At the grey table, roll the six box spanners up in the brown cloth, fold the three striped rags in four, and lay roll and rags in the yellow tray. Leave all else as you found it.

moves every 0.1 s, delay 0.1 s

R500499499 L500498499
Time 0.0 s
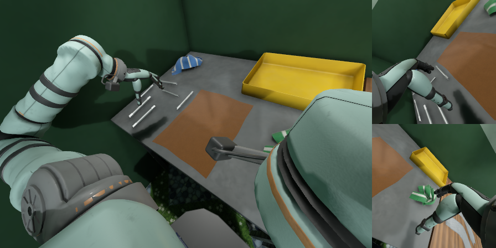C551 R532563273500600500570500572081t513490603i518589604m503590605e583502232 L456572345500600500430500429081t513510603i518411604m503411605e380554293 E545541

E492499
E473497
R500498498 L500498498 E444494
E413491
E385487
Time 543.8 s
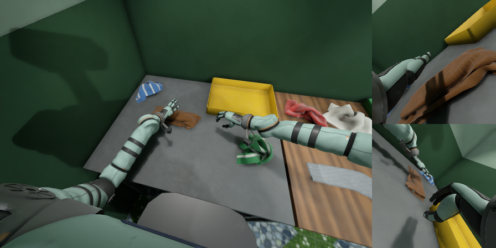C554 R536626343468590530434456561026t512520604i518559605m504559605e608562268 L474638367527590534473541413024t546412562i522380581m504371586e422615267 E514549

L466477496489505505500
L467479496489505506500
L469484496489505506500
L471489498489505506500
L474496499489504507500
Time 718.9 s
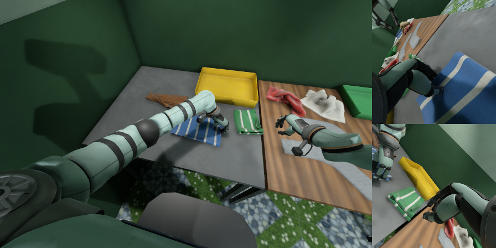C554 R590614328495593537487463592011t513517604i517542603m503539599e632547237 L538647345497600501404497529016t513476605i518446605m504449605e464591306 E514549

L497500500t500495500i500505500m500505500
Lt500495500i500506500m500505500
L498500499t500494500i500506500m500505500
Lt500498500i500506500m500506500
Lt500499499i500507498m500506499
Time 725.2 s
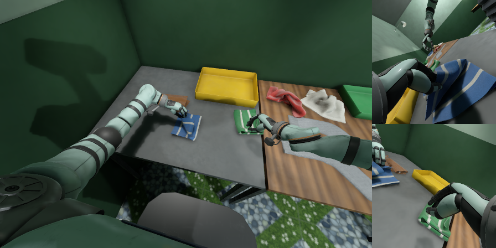C554 R560622333460589522498475597004t513530604i517547605m503548605e626558254 L492636359545588489414547521000t514471605i518458605m504459605e431597303 E514549

R461510509495500514500t500500501i500501500m500501500e483523521
R461512510494501514500t500501500i500499500m500499500
R462514512494503514500t501505499i500496499m500498500
R463515513494504514500t500498501i500502501m500501501
R464514513495503514500i500503501
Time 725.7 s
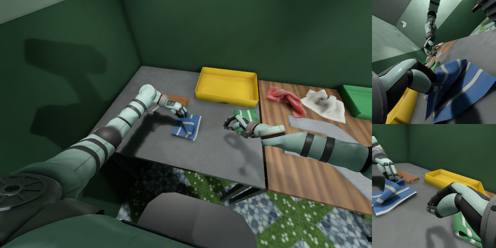C554 R538630340438577514506488599000t513535603i518545604m503545605e615573264 L492636359545588489414547521000t514471605i518458605m504459605e431597303 E514549

R464515512495503514500 L500498499
R464514512495504513500m500501500
R467512511495503510500
R472510508497502508500
R478506506499502504500e480511508
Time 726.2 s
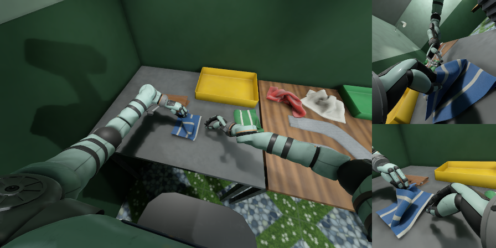C554 R519637346422562510513500599004t513531605i517548605m503548605e600586270 L493636359545588489414547521000t514471605i518458605m504459605e431597303 E514549

R483502504500501501500
R485501503
R485502503
R485502503
R486501503
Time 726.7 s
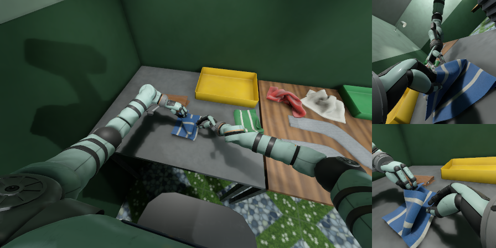C554 R510639349422562511513500599004t513531605i517548605m503548605e592589273 L493636359545588489414547521000t514471605i518458605m504459605e431597303 E514549

R486499501
R487497500
R489493498
R491488495
R492486493
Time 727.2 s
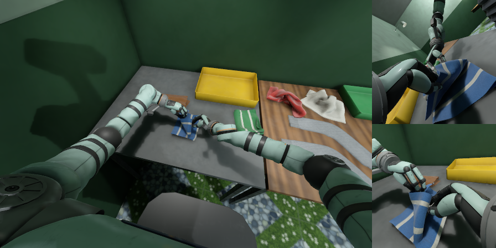C554 R503638349422562511514500599004t513531605i517548605m503548605e588590275 L493636359545588489414547521000t514471605i518458605m504459605e431597303 E514549

R492487493
R491489493
R489492492
R487494491
R486494491
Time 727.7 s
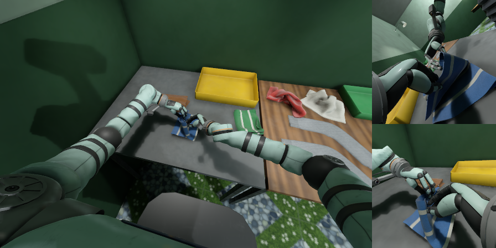C554 R498633345422562511514500599004t513531605i517548605m503548605e587591275 L493636359545588489414547521000t514471605i518458605m504459605e431597303 E514549

R487495492
R487498492e492503502
R487502493
R486504494
R486505494
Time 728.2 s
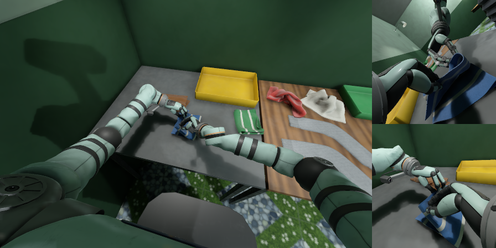C554 R490633342422562511514500599004t513531605i517548605m503548605e583593274 L493636359545588489414547521000t514471605i518458605m504459605e431597303 E514549

R488505495
R491504496
R494502496
R497500498
R499499499
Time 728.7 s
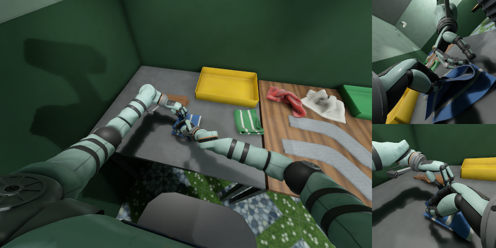C554 R485636340422562511514500599004t513531605i517548605m503548605e578597273 L493636359545588489414547521000t514471605i518458605m504459605e431597303 E514549

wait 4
R502498498
hold
hold
hold
R501499499 L500499499
R501500499 L499501499500500501500
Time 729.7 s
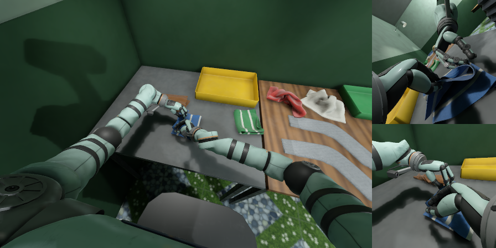C554 R485635340422562511514500599004t513531605i517548605m503548605e578597273 L493636359545588489414547521000t514471605i518458605m504459605e431597303 E514549

R501501500 L499503499501500502500
R501502500 L499505499501500503500
R501503500 L498506499501500504500
R502504500 L497506499501500504500
R502503500 L497506500501500504500
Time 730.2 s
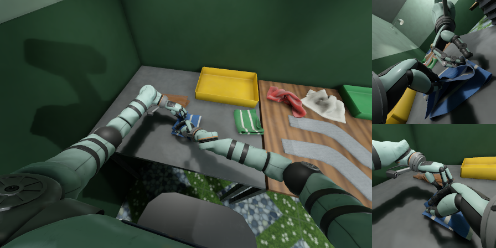C554 R485637340422562511514500599004t513531605i517548605m503548605e578598273 L492639359542590490412543521000t514471605i518458605m504459605e432597303 E514549

R501502500 L498506500501500503500
R501501500 L499503499501500502500
R501501500 L500501498501500502500
hold
L500499499
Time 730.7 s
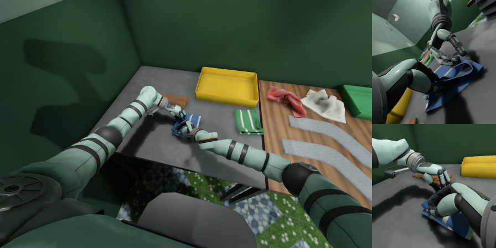C554 R486639341422562511514500599004t513531605i517548605m503548605e577598272 L490642359537593491410538522000t514471605i518458605m504459605e432597304 E514549

hold
hold
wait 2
L502498498
hold
L501498498
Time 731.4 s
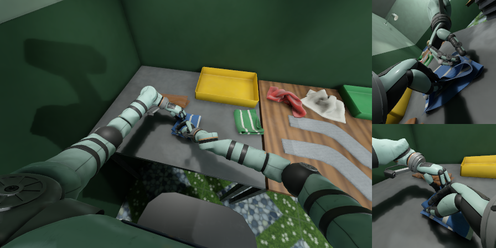C554 R486639341422562511514500599004t513531605i517548605m503548605e577598272 L491642359537593491410538522000t514471605i518458605m504459605e432597304 E514549

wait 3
Lt503467484i498519490m500509495
Lt501482492i499506496m500500498
Lt499500499i500490500m499489500
Lt499507500i500484501m499488500
Lt499510500i500485500m499486500
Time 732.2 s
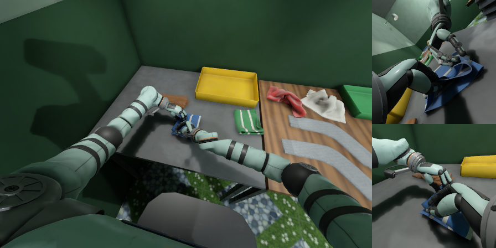C554 R486639341422562511514500599004t513531605i517548605m503548605e577598272 L491642359537593491410538522004t513469604i518454605m504452605e432597304 E514549

Lt499508500i500491500m499492500
Lt500503500i500498499m500497500
Li500501500
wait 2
L500497499
hold
